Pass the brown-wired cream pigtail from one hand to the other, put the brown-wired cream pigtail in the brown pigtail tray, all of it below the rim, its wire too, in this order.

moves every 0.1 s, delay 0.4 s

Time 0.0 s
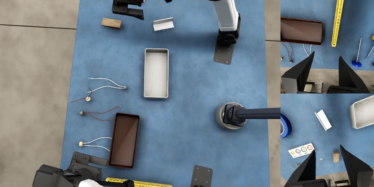C580 R501698365503600499477500403075 L469700220502600500478501402075

hold
R497500498499502500500
R493500493498505501495
R486501488497509501500
R480503483496513502491
R475504477494516502500
R474504474492518501497
R472503473492518501500
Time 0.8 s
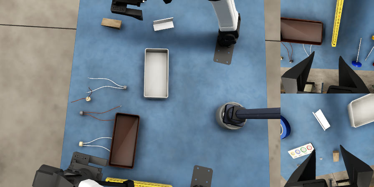C580 R500698363501600497473498404070 L469700220502600500478501402075

R472503474492518500496
R472502473492518499500
R472502473491518499496
R474502473491518498500
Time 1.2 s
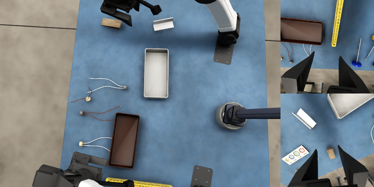C580 R491699355497599489453490412063 L469700220502600500478501402075

R476503472491518497497
R475504471490518496500
R476503470490517496496
R476503471490517495500
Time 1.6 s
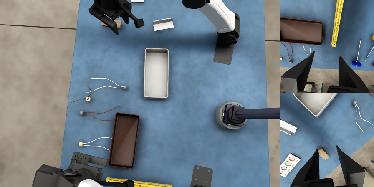C580 R480699345493598480434481428055 L469700220502600500478501402075

R477503471490517494496
R478505471490516494500
R480505471490516493500
R481505471490516492500
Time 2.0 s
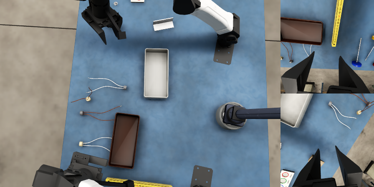C580 R470700335490595470418475449048 L469700220502600500478501402075

R481505471489516492500
R483506472489515490500
R484506472489515490497
R484506471490515489497
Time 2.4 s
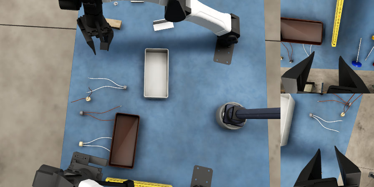C580 R461700324489591460407476472044 L469700220502600500478501402075

R487508470490514488500
R488511469490513487500
R496515468491512484500
R500521468493508486500
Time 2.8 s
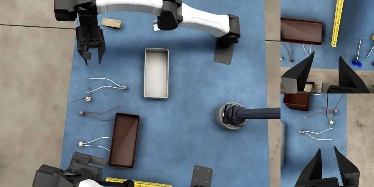C580 R454701314488586450402483495041 L469700220502600500478501402075

R504528469497503488500
R503530473
R502529478500499494500
R502523485
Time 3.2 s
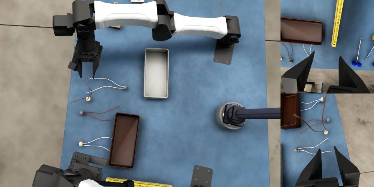C580 R447703302487580442401493513041 L469700220502600500478501402075

R501515490
R498500493
hold
hold
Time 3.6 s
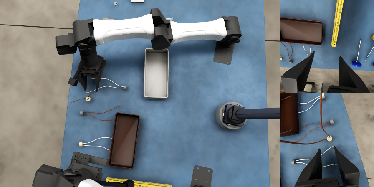C580 R447713293493580441401502514041 L469700220502600500478501402075

hold
hold
R497489499
hold
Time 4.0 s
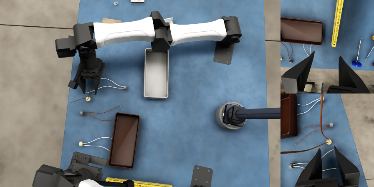C580 R448717291496581441401505514041 L469700220502600500478501402075

R497489496
R496490494499501503500
R494489491
R493487489499501505500
R493484488498501505500
R493482489498501505500
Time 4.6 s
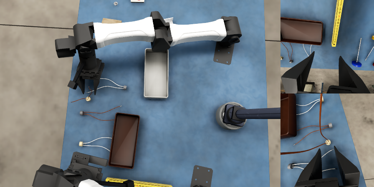C580 R448718291496581441401505514041 L469700220502600500478501402075

R494480491
R494477493
hold
R494471496
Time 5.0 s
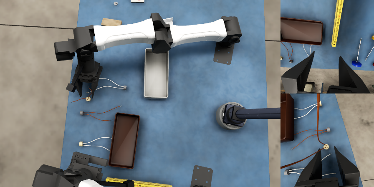C580 R447720288495580440401505515041 L469700220502600500478501402075

hold
R494472497499500506488
hold
hold
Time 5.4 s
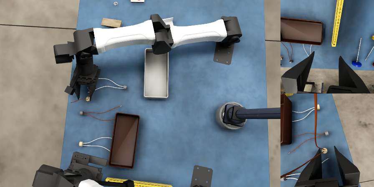C580 R447723286496580440402507516041 L469700220502600500478501402075

R498487498
hold
hold
hold
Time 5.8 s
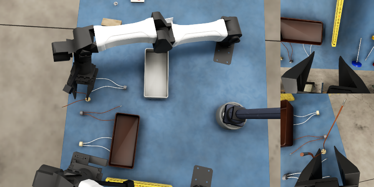C580 R446719286493579440401503516041 L469700220502600500478501402075

hold
hold
hold
hold
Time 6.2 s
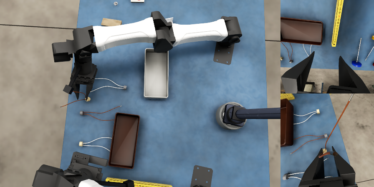C580 R446718286492579440401503516029 L469700220502600500478501402075

hold
hold
hold
hold
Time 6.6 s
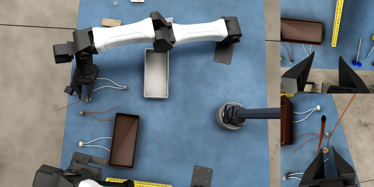C580 R446718286492579440401503516029 L469700220502600500478501402075

hold
hold
hold
hold
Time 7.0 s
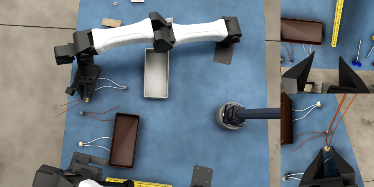C580 R446719286493579440401503516029 L469700220502600500478501402075

hold
hold
hold
hold
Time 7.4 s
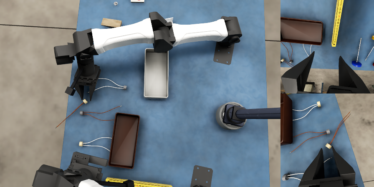C580 R446719286493579440401503516029 L469700220502600500478501402075

hold
hold
hold
hold
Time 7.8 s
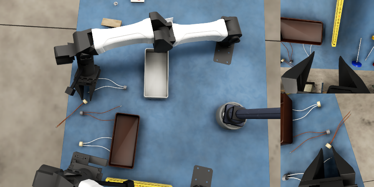C580 R446719286493579440401503516029 L469700220502600500478501402075

hold
hold
hold
hold
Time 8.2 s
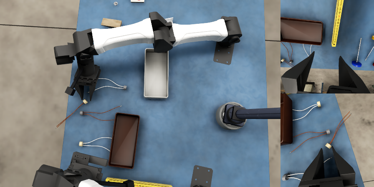C580 R446719286493579440401503516029 L469700220502600500478501402075

hold
hold
hold
hold
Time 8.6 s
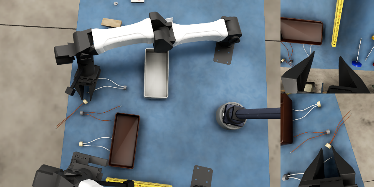C580 R446719286493579440401503516029 L469700220502600500478501402075

hold
hold
hold
hold
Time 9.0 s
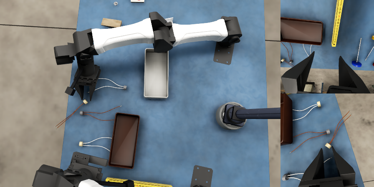C580 R446719286493579440401503516029 L469700220502600500478501402075

hold
hold
hold
hold
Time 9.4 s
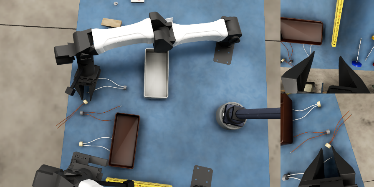C580 R446719286493579440401503516029 L469700220502600500478501402075

hold
hold
hold
hold
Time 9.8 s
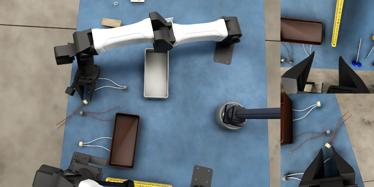C580 R446719286493579440401503516029 L469700220502600500478501402075

hold
hold
hold
hold
